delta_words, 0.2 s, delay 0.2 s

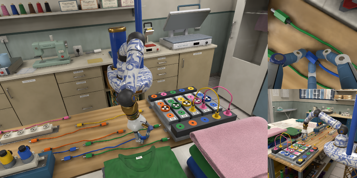R 4 595 575, 23 97 6, -94 24 -25, 23, tips 0 -24 147, 15 9 146, -16 8 146. Base. Camera 612, -3 48 88, 100 7 0

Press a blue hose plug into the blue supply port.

R left 3 down 3 near 1 tipaway 0 close 4t500504499i499500500m501500500 B500500500
